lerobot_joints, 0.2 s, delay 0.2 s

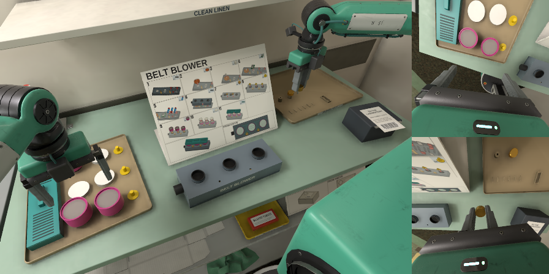R joints 110 59 -101 114 -78 92 51, 518 -297 174, 0 0 -100, 4 -100 0, 23. L joints 111 72 -99 114 101 -98 43, 491 389 188, 0 0 -100, 0 -100 0, 110. Torso joints 556. Base. Camera 96 294 610, 62 -35 -70, -52 -85 -4
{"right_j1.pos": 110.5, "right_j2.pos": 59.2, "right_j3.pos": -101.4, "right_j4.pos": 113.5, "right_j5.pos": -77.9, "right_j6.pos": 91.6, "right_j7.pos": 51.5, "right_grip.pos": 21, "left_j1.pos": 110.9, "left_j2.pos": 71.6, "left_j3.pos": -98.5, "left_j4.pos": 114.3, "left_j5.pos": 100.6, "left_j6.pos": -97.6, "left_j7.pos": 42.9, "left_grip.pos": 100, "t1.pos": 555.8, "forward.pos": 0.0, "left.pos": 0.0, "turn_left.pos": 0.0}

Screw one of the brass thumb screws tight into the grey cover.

{"right_j1.pos": 110.8, "right_j2.pos": 53.1, "right_j3.pos": -96.9, "right_j4.pos": 115.4, "right_j5.pos": -74.2, "right_j6.pos": 93.7, "right_j7.pos": 16.0, "right_grip.pos": 0, "left_j1.pos": 110.9, "left_j2.pos": 71.6, "left_j3.pos": -98.5, "left_j4.pos": 114.3, "left_j5.pos": 100.6, "left_j6.pos": -97.6, "left_j7.pos": 42.9, "left_grip.pos": 100, "t1.pos": 556.1, "forward.pos": 0.1, "left.pos": -0.1, "turn_left.pos": 0.0}
